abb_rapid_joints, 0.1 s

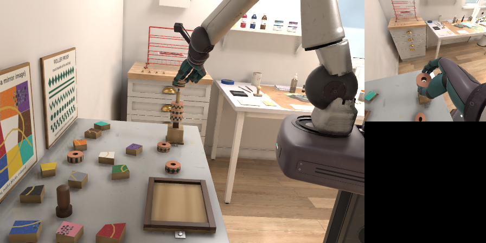R joints -3 22 -20 116 106 -29 -17, 522 -223 239, 56 -10 -82, -19 -98 -1, 39, tips 15 19 124, 24 73 125, 7 75 125, -10 43 56, -22 42 51. Torso joints 714. Base. Camera 191 792 453, 27 -91 -33, -94 -32 9
MoveAbsJ [-2.8,21.9,-19.6,115.9,105.6,-29.3,-17.2], vmax, fine, tool0;
g_MoveTo 39.4;
Set_thumb [14.9,19.5,124.2];
Set_index [23.6,73.3,125.3];
Set_middle [6.5,74.5,125.1];
Set_ring [-10.1,43.3,55.9];
Set_little [-21.8,41.7,50.8];
Set_torso [713.8];
Set_base [0.0,0.0,0.0];

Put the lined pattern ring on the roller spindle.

MoveAbsJ [-2.5,22.1,-20.0,115.8,105.0,-28.9,-16.8], vmax, fine, tool0;
g_MoveTo 24.5;
Set_thumb [16.0,35.3,120.6];
Set_index [22.7,65.5,124.0];
Set_middle [6.3,65.7,122.9];
Set_ring [-10.2,43.6,55.6];
Set_little [-21.1,40.9,51.3];
Set_base [0.0,-0.2,0.0];
